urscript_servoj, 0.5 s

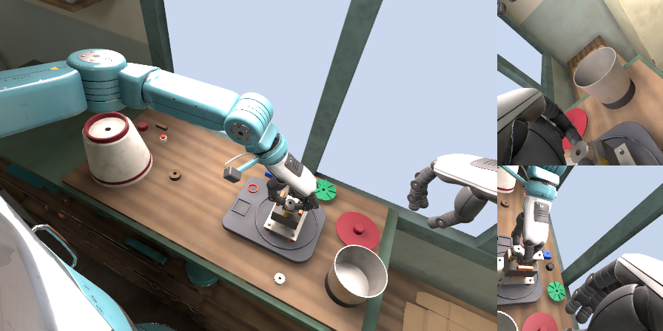R joints 125 63 -110 87 124 -65 -38, 527 -320 296, 0 0 -100, 55 83 0, 17, tips 15 31 124, 24 62 126, 7 63 125. L joints 86 6 -86 80 73 -53 7, 497 -122 139, 1 -1 -100, -37 93 -1, 9, tips 18 -30 107, 18 -63 108, 6 -45 63. Torso joints 296. Base. Camera 165 -236 657, 53 37 -76, 63 -78 7
servoj([2.1876, 1.0958, -1.9266, 1.5231, 2.1601, -1.1306, -0.6552]) # right
rq_move(211) # right
set_thumb([0.015, 0.031, 0.124]) # right
set_index([0.024, 0.062, 0.126]) # right
set_middle([0.007, 0.063, 0.125]) # right
servoj([1.5035, 0.1002, -1.5047, 1.3962, 1.2811, -0.9246, 0.1227]) # left
rq_move(231) # left
set_thumb([0.018, -0.030, 0.107]) # left
set_index([0.018, -0.063, 0.108]) # left
set_middle([0.006, -0.045, 0.063]) # left
set_torso([0.296])
set_base([0.000, 0.000, 0.0000])

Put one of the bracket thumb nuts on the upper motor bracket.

servoj([2.1862, 1.0959, -1.9271, 1.5234, 2.1599, -1.1291, -0.6558]) # right
rq_move(210) # right
set_index([0.024, 0.062, 0.125]) # right
servoj([1.4861, -0.0633, -1.4003, 0.9444, 1.7990, -1.1615, -0.9504]) # left
rq_move(255) # left
set_thumb([0.017, -0.035, 0.104]) # left
set_index([0.019, -0.055, 0.104]) # left
set_middle([0.006, -0.044, 0.064]) # left
set_base([0.000, 0.000, -0.0001])
